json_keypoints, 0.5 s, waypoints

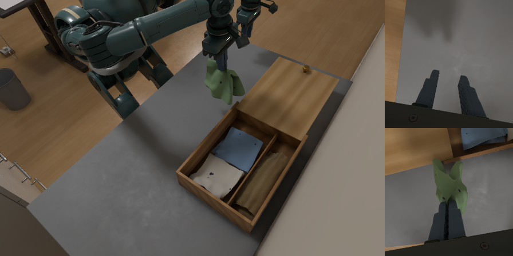R 508 -39 219, 3 9 -100, 0 -100 -9, 3. L 420 266 114, -1 0 -100, 6 -100 0, 32. Base. Camera 841 -560 739, -40 43 -80, 79 62 -6
{"right": {"points": [503.6, -50.1, 338.5, 507.8, -28.0, 220.1, 507.8, -50.5, 218.1]}, "left": {"points": [421.3, 266.0, 233.8, 421.9, 240.2, 113.8, 418.8, 291.8, 113.8]}, "base": [0.0, 0.0, 0.000]}

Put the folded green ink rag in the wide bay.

{"right": {"points": [625.3, -159.1, 321.2, 634.2, -111.1, 210.9, 634.1, -134.4, 203.5]}, "left": {"points": [421.3, 265.9, 233.9, 421.9, 240.1, 113.9, 418.8, 291.7, 113.9]}, "base": [0.0, 0.1, 0.000]}
